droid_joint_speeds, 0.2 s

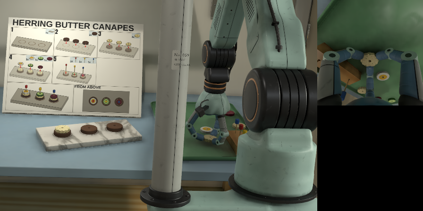R joints -3 32 114 -2 26 -22, 425 24 10, 0 -1 -100, 89 45 -1, 31, tips 0 -24 132, 20 12 132, -20 11 131. Torso joints 270. Base. Camera -916 326 604, 93 -11 -34, -9 -99 7

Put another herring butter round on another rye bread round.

[-0.21, -0.16, -0.06, -0.05, 0.22, 0.25, 0.89, 0.000, 0.000, 0.000, 0.000, 0.000, 0.000, 0.000, 0.000, 0.000, 0.000, 0.000, 0.000, 0.00]
